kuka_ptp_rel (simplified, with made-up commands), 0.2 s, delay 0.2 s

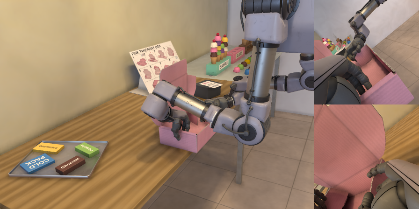R joints -20 10 104 88 -50 0, 351 -98 850, -1 98 -21, 100 -1 -10, 18, tips 24 44 94, 27 114 120, 5 40 64, -11 38 58, -27 36 54. L joints -2 1 111 54 -104 -78, 351 121 851, -1 -23 -97, 7 97 -23, 35, tips 15 -22 124, 23 -72 125, 5 -72 126, -13 -71 122, -33 -72 110. Torso joints 518. Base. Camera -138 1013 1387, 52 -77 -37, -84 -53 -6

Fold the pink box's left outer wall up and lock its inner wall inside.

R: PTP_REL {A1 -0.01, A2 0.05, A3 0.01, A4 0.04, A5 0.02, A6 0.00}
R: GRIP(16.9)
L: PTP_REL {A1 -0.73, A2 3.88, A3 -1.23, A4 10.11, A5 4.32, A6 0.10}
L: GRIP(34.5)
